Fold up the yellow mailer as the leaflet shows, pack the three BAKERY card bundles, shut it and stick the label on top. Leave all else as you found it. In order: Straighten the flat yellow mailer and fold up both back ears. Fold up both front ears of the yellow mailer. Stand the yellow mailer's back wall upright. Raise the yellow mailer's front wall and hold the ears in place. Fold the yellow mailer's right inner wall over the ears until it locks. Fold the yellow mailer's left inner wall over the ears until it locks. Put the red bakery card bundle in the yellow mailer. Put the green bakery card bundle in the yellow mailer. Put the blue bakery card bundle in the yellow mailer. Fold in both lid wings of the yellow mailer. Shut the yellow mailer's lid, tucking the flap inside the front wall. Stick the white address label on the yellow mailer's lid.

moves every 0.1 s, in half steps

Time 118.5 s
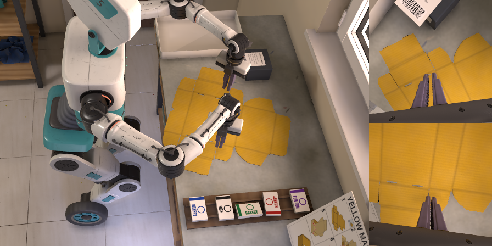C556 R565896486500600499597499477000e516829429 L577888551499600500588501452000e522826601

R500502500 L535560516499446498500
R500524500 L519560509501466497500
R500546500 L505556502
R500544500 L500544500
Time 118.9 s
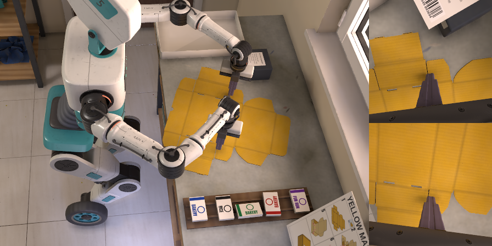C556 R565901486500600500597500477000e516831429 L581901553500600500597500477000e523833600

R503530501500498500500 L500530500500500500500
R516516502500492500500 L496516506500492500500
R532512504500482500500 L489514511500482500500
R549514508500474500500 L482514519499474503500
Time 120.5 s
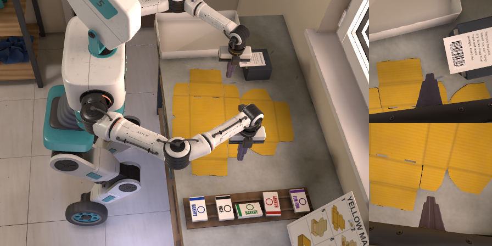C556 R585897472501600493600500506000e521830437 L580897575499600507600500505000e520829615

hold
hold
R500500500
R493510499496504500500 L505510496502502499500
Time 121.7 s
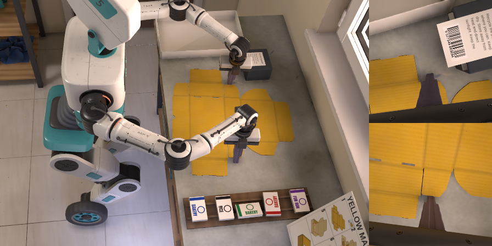C556 R582904474501599487600499500000e522833438 L582904571500599513600500501000e522833606

R500496520e504488509 L499496483
R500490520e502490506 L498490481
R500484520e502494504 L498484479
R500480520506498499500 L497480477
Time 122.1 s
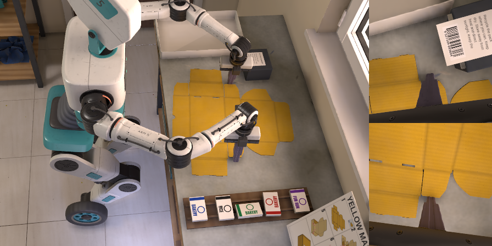C556 R582903474500599485600500500000e522831439 L582903571500599515600500501000e522832606

R500480522509498501500 L497480477491502499500
R500482522 L497484477489502500500
L498492479
R501498517506498499500
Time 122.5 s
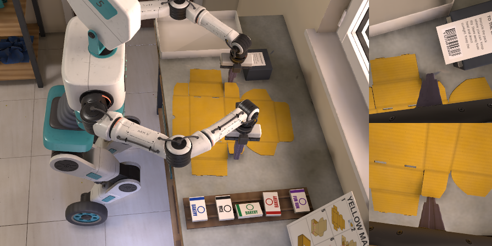C556 R582899475500599487600500500000e522830439 L582899570500599513600500501000e522831606

hold
hold
hold
R500492515513498501500 L498492481487500501500
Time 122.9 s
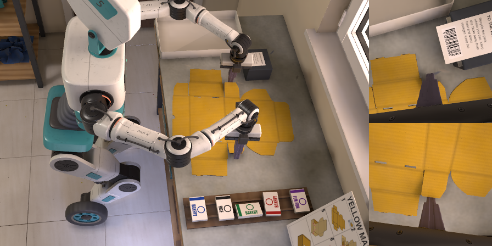C556 R582899475500599488600500500000e522830439 L582899570500599512600500501000e522831606

R500482520522498500500 L500480478478500500500
R500478522528498499500 L500476474470502500500
R499478524532500499500 L499478472465502500500
R499482529535500500500 L498482470465500500500
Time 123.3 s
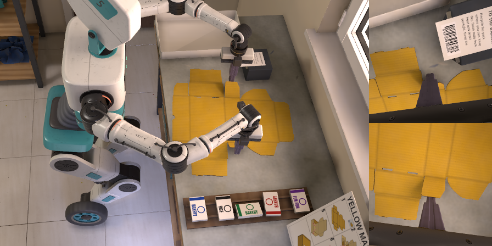C556 R582894479500600509600500500000e519831433 L582894566500600491600500501000e520831613

R501484534533500501500 L499484466468500501500
R502486540528500499500 L500486459472500501500
R501488548522500500500 L501488452478500500500
R498492553e508494514 L501492445
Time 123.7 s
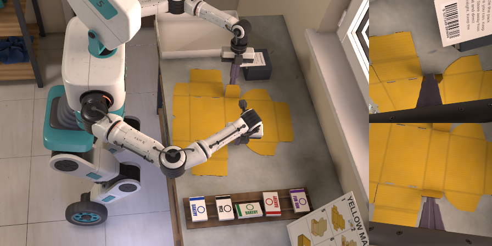C556 R582891488500596527600500500000e518833431 L582891556500596473600500501000e519833616

R500500556504500500500 L500498444496500500500
R501508554506500499500 L501508445493500499500
R501520549511500500500 L500520450489500500500
R501530543513500501500 L499530457486500502500
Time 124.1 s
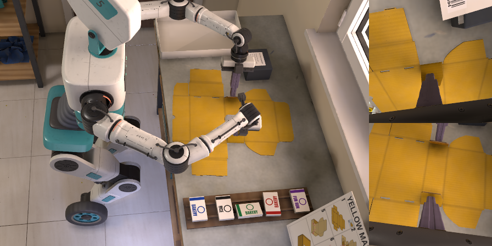C556 R582894500500595532600500500000e520834435 L582894544500595467600500501000e521835610

R500534537513500499500 L500534463487500499500
R499534529508500499500 L499534472491500499500
R499530522 L500530478
R499526513 L501526487
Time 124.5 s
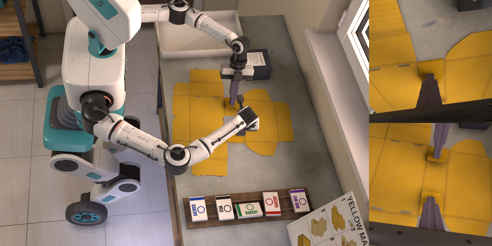C556 R582901506500593537600500500000e521839436 L582901539500593462600500501000e521840609

R501522506 L499524494
R500516500 L500518500
R500518500 L500520500
L500518500
R501512497 L501512502
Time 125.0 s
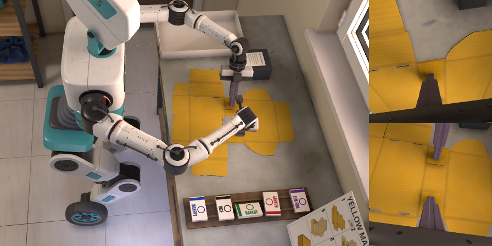C556 R582902506501593537600499500000e521840437 L582902539501592462600500501000e521841609

R500492480 L500492520
R499468457 L500468541503500501500
R497446432491500499500 L497448569511500500500
R487446414478500500500e482452473 L487448586522500500500
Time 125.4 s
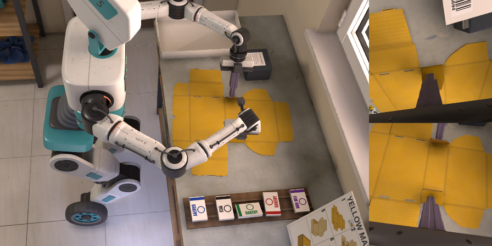C556 R581894495501595533600499500000e519837433 L581894550500595467600500501000e520837614

R462470416470500502500 L462468585530500500500
R431490429466500501500 L433490572533500501500e479462552
R408504448465500500500 L409504552535500500500
R397510463465500500500 L396510537535500500500
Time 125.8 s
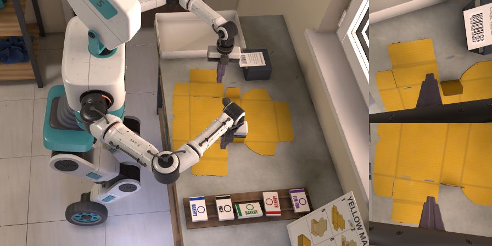C556 R566892481501600508600499500000e512830424 L565892563501600492600499501000e516829625

R391514468468500503500 L391514531531500502500
R392514470475500502500 L391514531525500502500
R392514470486500502500e459498461 L391512531514500503500
R395512473e447502451 L393512530505500502500
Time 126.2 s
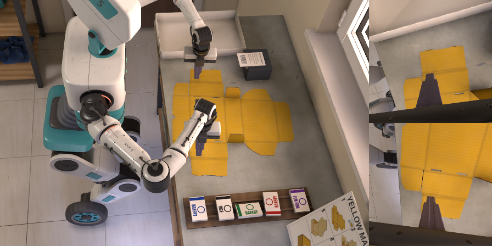C556 R542895474502600493600498500000e505829415 L542895570501600507600499501000e511827633

R410510477e450504458 L411512525
R434510482 L433508517
R464506491 L465506509
hold
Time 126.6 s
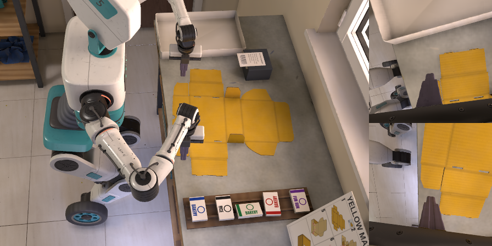C556 R530896471501600493600499500000e496830408 L530896573501600507600499501000e506827640

L499500498
hold
hold
hold
R498520501494500501500 L500520500506502499500
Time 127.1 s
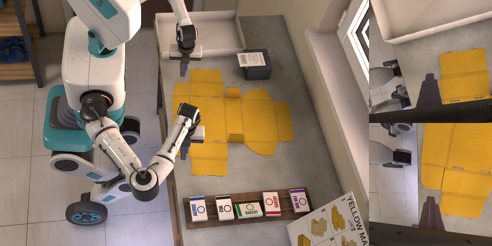C556 R530896471501600493600499500000e496830408 L530896573500600507600500501000e506827640

R497538503489500500500 L501540497511502500500
R500540504 L500542496
R500532504 L500532496
R499516509 L501516491
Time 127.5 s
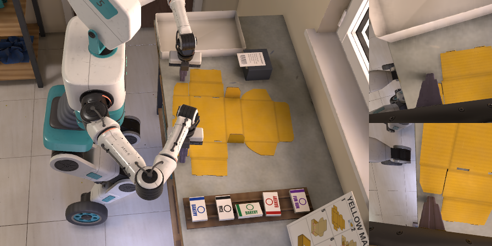C556 R530904471500599488600500500000e500832411 L530904572500599512600500500000e509830636

R499506513 L501506487
R500506520 L500506478500500500500
R499504524 L500504474
R500500522 L500500480
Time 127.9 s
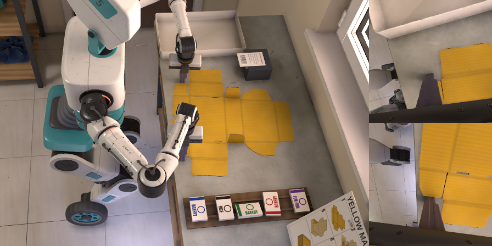C556 R530904473501599486600499500000e502832413 L530904570500599514600500501000e511830633

R500494520 L498494481
R500486520 L500488480
R500482522 L500482478
R500480522 L500480478491500499500
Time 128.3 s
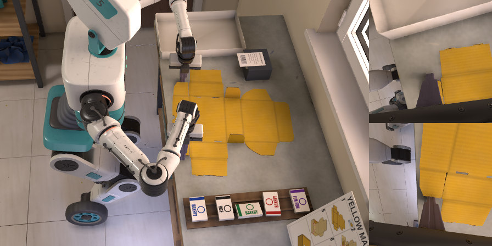C556 R530902474500599485600500500000e503831414 L530902570500599516600500501000e512829632

R502480521511500500500 L500480478487502501500
L500486478
R502496519
L499500483493500499500
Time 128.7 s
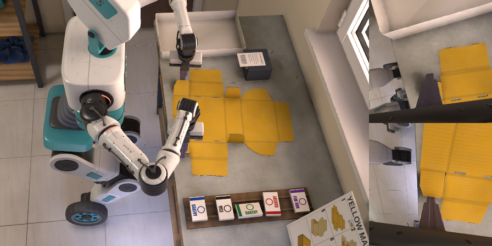C556 R530899474500599486600500499000e503831414 L530899569500599513600500500000e511828633

hold
hold
L500500500
hold
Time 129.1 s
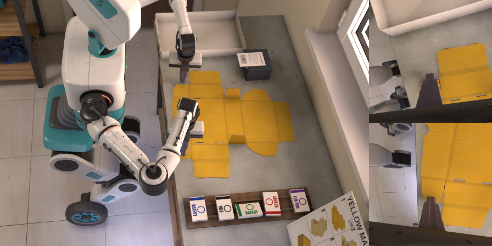C556 R530899476500599489600500500000e503831414 L530899567500599511600500500000e511828633

R505494481503498501500 L498494505498498501500
R511482450506494499500 L494482516494496501500
R512492445504494498500 L494490516496496500500
R505520472496498500500 L496520506504496500500e503502497
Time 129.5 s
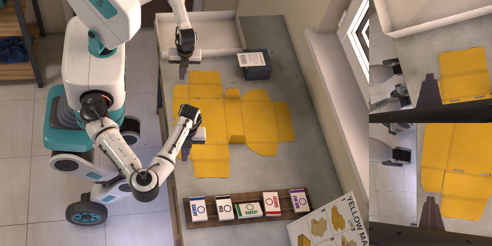C556 R532897469501600492600499503000e496831408 L529897570500600508600500502000e508828637

R502538495492500501500 L500540500509498501500e515508479
R500536504494500501500 L501536497e511512485
R499524509 L499524494502500499500e507508491
R499512513 L499512487
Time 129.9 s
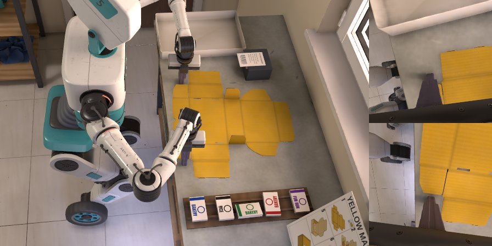C556 R532904469500599488600500503000e498833410 L529904569500599512600500503000e511830634

R501506517e513494510 L501506482
R499506524 L501506476
R499502524 L499502477
R500496520 L500496480
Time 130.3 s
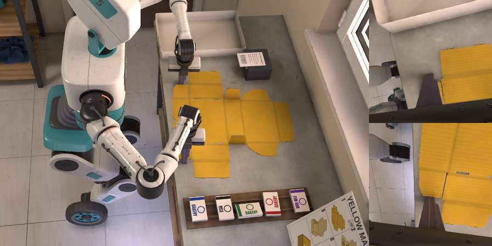C556 R532904470500599486600500502000e501832412 L529904567500599514600500504000e513829631

R500490520 L500490480
R500484520 L500484478
R500482522508498499500 L500482478
R499480522511498500500 L500482478489502500500
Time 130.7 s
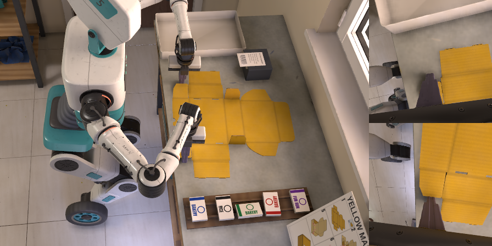C556 R532902471500599485600500502000e501831412 L529902567500599515600500504000e513828630

R499484522 L500484478
R500492520
hold
L500502485
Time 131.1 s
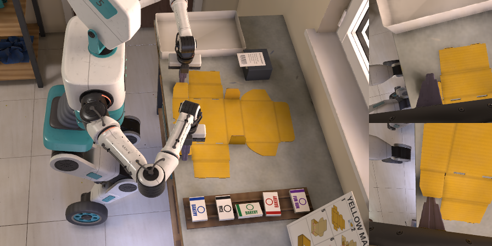C556 R532899471500599486600500503000e501830412 L529899566500599513600500504000e513827630

hold
R499498518511498500500 L499496483489500500500
R499488518520498500500 L499486483480500500500
R499480522528500499500 L500480478473502498500
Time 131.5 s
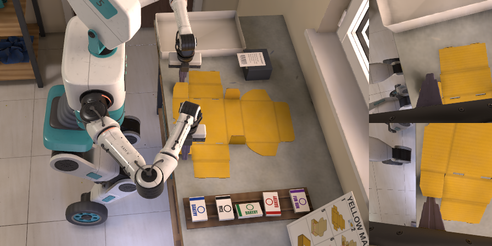C556 R532898472500599489600500503000e499830410 L529898566499599511600500504000e511827633

R499478524532500499500 L501478476469502498500
R499482529535498500500 L499480472465500500500
R500484530536500502500 L500484470465500500500
R500484537531500502500 L500486465470500500500
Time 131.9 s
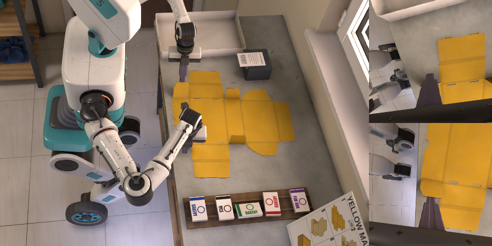C556 R531894477500599512600500503000e490832405 L529894561501599488600500503000e505830642

R499486544524500501500 L501486456476500499500
R498490551515500500500 L502490449485500500500
R499494555 L502496443
R500504556504500500500e535494520 L503504445494500501500
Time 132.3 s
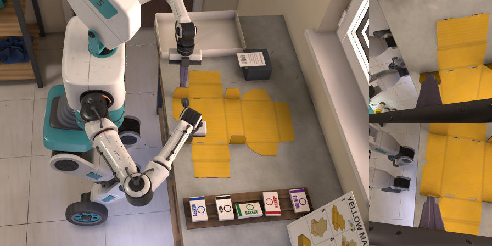C556 R531891488499596527600500503000e493833406 L529891549501596473600500503000e507832639

R498516553509500501500e523500514 L502514447489500500500
R498524546513500499500 L500524454487500499500
R499532539515500500500 L501532461487500499500e505520496
R499534533513500499500 L501534467488500498500
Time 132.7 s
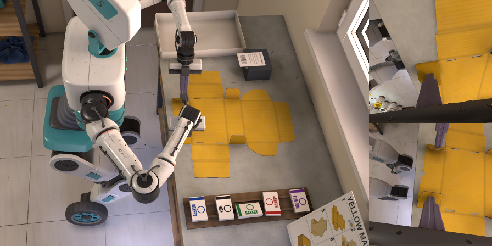C556 R531896499499594535600500503000e497834408 L530896539501594465600500503000e510836636

R499532524 L500532474
R499528518 L500528485
R501524508 L501526493
R501520502 L501520497
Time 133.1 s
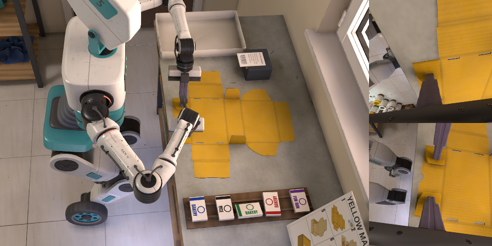C556 R531902503500593537600499503000e498837410 L530901535502593462600500503000e511839634

R500518500 L501518497
hold
R500516500
R501512497497500503540 L501508506
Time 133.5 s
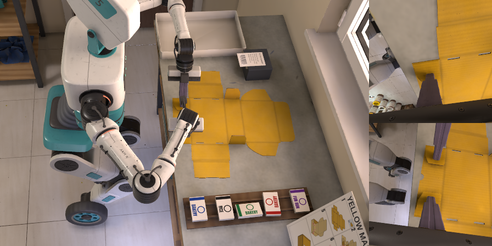C556 R531902503500593537600499503000e498837410 L530902535502593462600499503000e511839634

R501502491490500502540 L502494521501502502500
R501490482483500501540 L504476540506518498500
R501476476478500500540 L506456550509546492500
R502468473476500499540 L511458556514566487500
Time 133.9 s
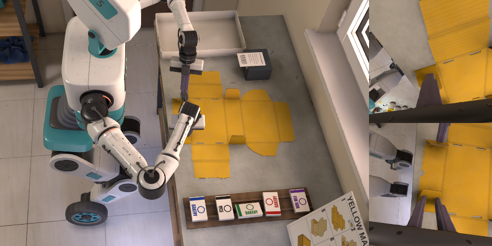C556 R531898499499597525600500503036e501834412 L531895544497594467598496480000e509836637

R502468473476500499540 L519470559516574487500
R504470474476500499540 L537482545517574489500
R510474472476500499540 L556490515517574489500
R513482475478500500533e522474526 L568500491516574487540
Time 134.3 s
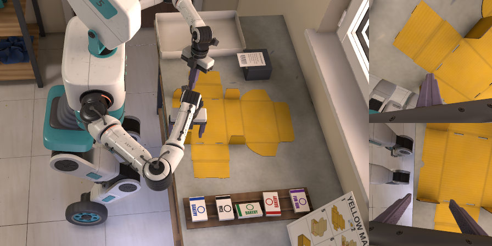C556 R532892493500600507600500503114e506829417 L540892551491598482571494430000e512833632

R513488479483500501500e515476520 L571506478516574487540
R512494486488500498500 L566512472516572487540
L559522464515572485540
L549526462513566486540
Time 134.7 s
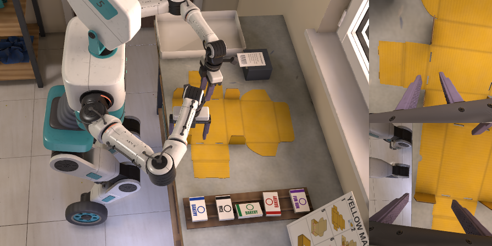C556 R534891490501600500600499503116e508825420 L554895544495600497524499403058e520832614

L538524467511554489540
L524518479507534491540
L509508492502514495540
hold
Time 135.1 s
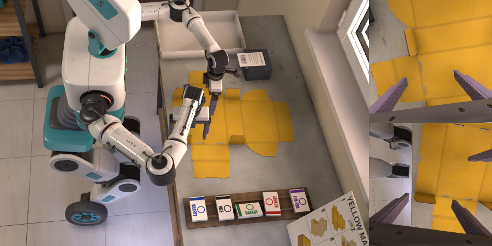C556 R534891490501600500600499503116e508825420 L558898541499600503503503400128e522832605

hold
R502514499 L499522498
R502528499 L497542499
R506528499 L498548501
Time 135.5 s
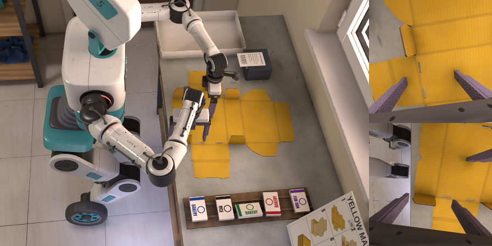C556 R535895490501600500600499503116e508827420 L558904541499600502503502400127e522834605

R511520500 L500542500
R515510500 L501538502
R518504501
R520492500
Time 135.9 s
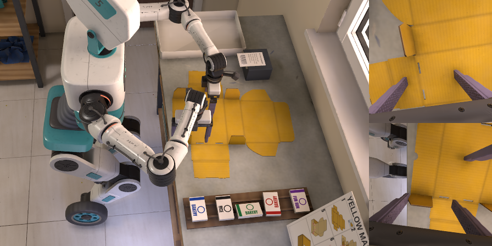C556 R537896491501600500600499503117e509828420 L558904541500600500503500400127e522836606

R522482500
R528478499500500500500
R533480501
R538480501
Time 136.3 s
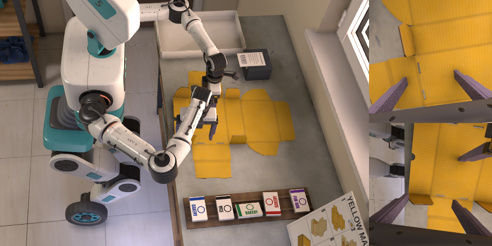C556 R541891491499600500600501504118e511827422 L558904540500600500504500400127e522836606

R541482500
R548486499
R553490502
R555496501
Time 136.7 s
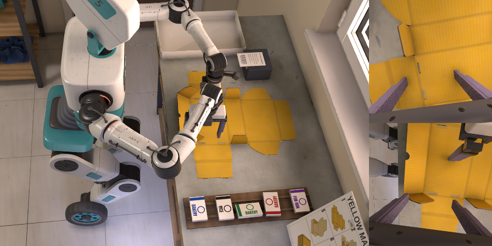C556 R549887491498600500600502504118e513825425 L558904540501600500505500400127e522836606

R549498499
R529478496e500480504
R517456495e497472503
R551458498
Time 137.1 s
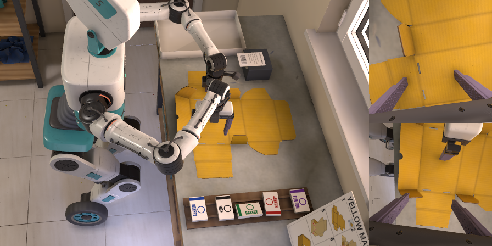C556 R555880491500600500600500504116e514822428 L558904540501600500505500400127e522836606

R597482502
R614516504
R604542504
R575558503
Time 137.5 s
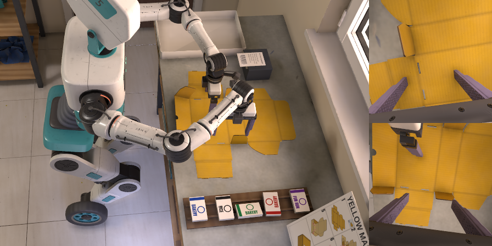C556 R577884492499600500600501503116e522824440 L558904540501600500505500400127e522836606

R547562504e516520528
R524554501
R509540501
R497530499
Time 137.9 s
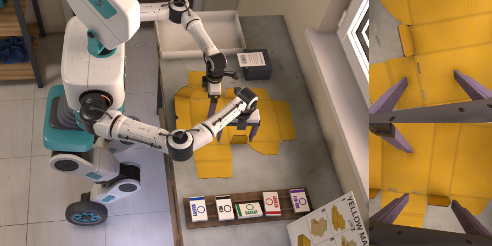C556 R580894492500600500600500504116e524828443 L558904540501600500505500400127e522836606

R491522499
R485512500
R476506499
R470498500
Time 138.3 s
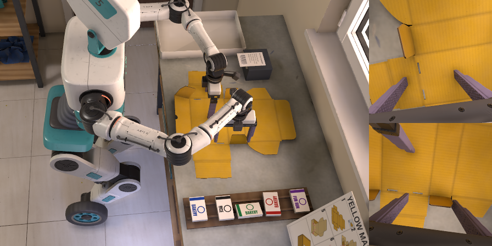C556 R578895492503600500600497503118e522829440 L558904540500600500503500400127e522835606

R467490499
R469484498
R467486499
R464492498498496501500
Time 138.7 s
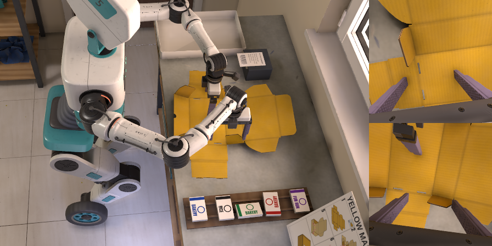C556 R572891492504600500600496503118e520827436 L558904540500600500502500400127e522836606

R461496495500490496500
R459502489501482491500
R460510487501474487500e466502449
R461516484503468486500e456504443
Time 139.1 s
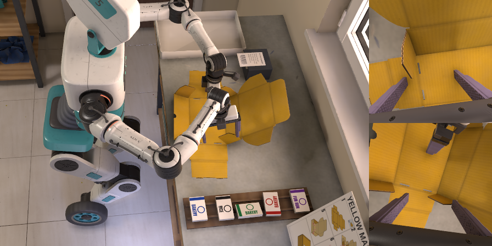C556 R565889490519598503596481518118e514826426 L558904540500600500502500400127e522836606

R464522481503464488500
R467528479505460487500
R470534480507460486500
R471538484509466485500
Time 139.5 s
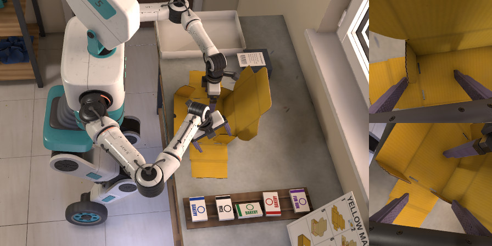C556 R560891486535592516583462542118e501830412 L558904540500600500502500400127e522836606

R474542489510474487500
R473546494508484488500
R474548496505494491500 L500534504
R481540497503500501500 L500520504
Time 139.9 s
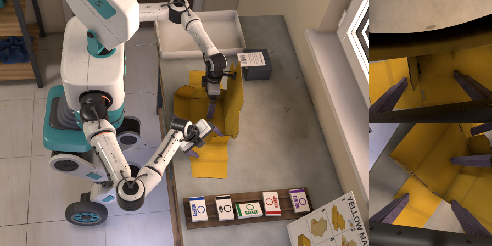C556 R556895485546585527571447546116e486836402 L558904540501600500502500400127e522836606

L500502504
L500480504
L500456504504494500460
L500442500501482497460e498460501
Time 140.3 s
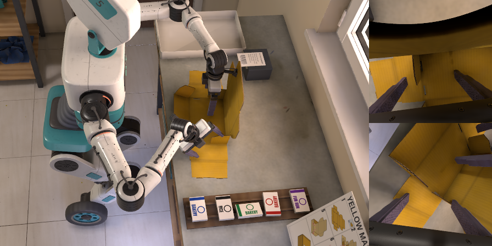C556 R556895485546584527571446546116e486836402 L557897541500600502506502400128e522833606

L500442500498466496460
L501444502495450493460
L496446502493438494478
L489448505492434492500
